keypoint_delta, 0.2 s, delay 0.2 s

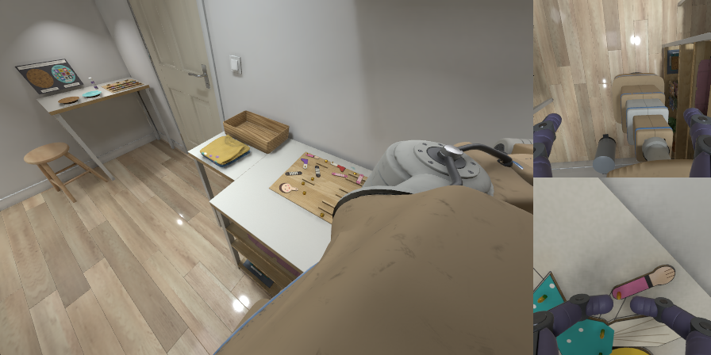R 596 555 319, 1 100 0, -9 0 100, 15, tips 0 -17 130, 0 15 130. L -375 175 43, 0 100 0, 64 0 77, 126, tips 0 75 146, 0 -74 147. Base. Head -50 45. Camera 585, 0 71 71, 100 0 0

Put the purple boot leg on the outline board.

R436482552513500499483500499t500499500i500501500 L500500500 B500500500 E501500
